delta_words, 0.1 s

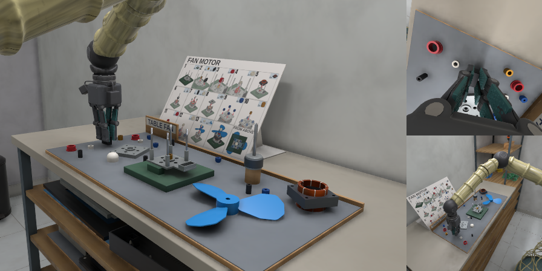R -274 278 1036, 0 100 0, 64 0 77, 13. Camera 326, 1 26 97, 100 -3 0

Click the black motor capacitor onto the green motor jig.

R right 14 up 19 near 15 cw 5 close 6
